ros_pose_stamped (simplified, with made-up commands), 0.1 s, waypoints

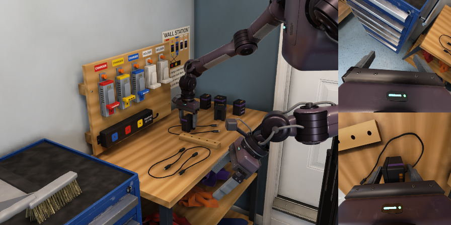R 475 -478 38, 0 -1 -100, 82 -58 0, 69. L 365 307 222, 65 -1 -76, 1 -100 1, 110. Base. Camera 406 1062 719, 10 -92 -37, -100 -9 -3
right_pose: {position: {x: 0.4751, y: -0.4782, z: 0.0383}, orientation: {x: 0.888, y: 0.459, z: -0.002, w: 0.004}}
right_gripper: {position: 0.0692}
left_pose: {position: {x: 0.3649, y: 0.3071, z: 0.2224}, orientation: {x: 0.939, y: 0.005, z: 0.345, w: 0.005}}
left_gripper: {position: 0.1100}
base: {forward: 0.0000, left: 0.0000, turn_left: 0.000}

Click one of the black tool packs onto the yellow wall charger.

right_pose: {position: {x: 0.4745, y: -0.4787, z: 0.0391}, orientation: {x: 0.890, y: 0.457, z: 0.002, w: 0.000}}
right_gripper: {position: 0.0292}
left_pose: {position: {x: 0.3646, y: 0.3077, z: 0.2229}, orientation: {x: 0.940, y: 0.002, z: 0.341, w: 0.007}}
base: {forward: -0.0001, left: -0.0001, turn_left: -0.001}
